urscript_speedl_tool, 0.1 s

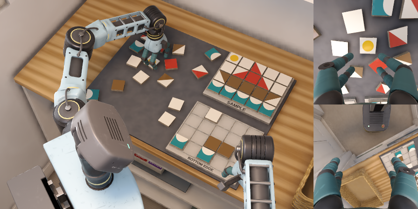R 186 1174 508, 0 100 0, -50 0 87, 112, tips 19 -66 131, 19 66 131, -19 66 131, -19 -66 131. L -55 1442 1171, 0 100 -1, 60 1 80, 53, tips 18 35 130, 19 -35 131, -19 -34 131, -19 34 131. Base. Camera 1509, -3 83 55, 100 4 0

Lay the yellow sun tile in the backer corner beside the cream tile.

speedl(in_tool([0.000, 0.000, 0.000, 0.00, 0.00, 0.00]), a=5) # right
rq_move(0) # right
set_thumb([0.000, 0.000, 0.000]) # right
set_index([0.000, 0.000, 0.000]) # right
set_middle([0.000, 0.000, 0.000]) # right
set_ring([0.000, 0.000, 0.000]) # right
speedl(in_tool([0.054, 0.013, 0.049, 0.01, 0.00, 0.04]), a=5) # left
rq_move(134) # left
set_thumb([0.000, 0.000, 0.000]) # left
set_index([0.000, 0.000, 0.000]) # left
set_middle([0.000, 0.000, 0.000]) # left
set_ring([0.000, 0.000, 0.000]) # left
set_base([0.000, 0.000, 0.00])
